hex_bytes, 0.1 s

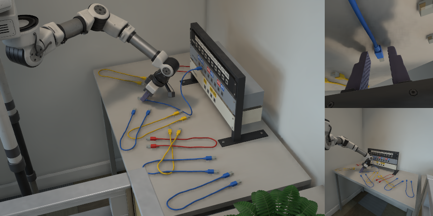R -121 1088 1609, -52 82 25, -46 -1 -89, 28. Base. Camera 1111, -2 58 81, 100 4 0

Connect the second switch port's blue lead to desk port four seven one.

80C80380E800800800BE2800800800
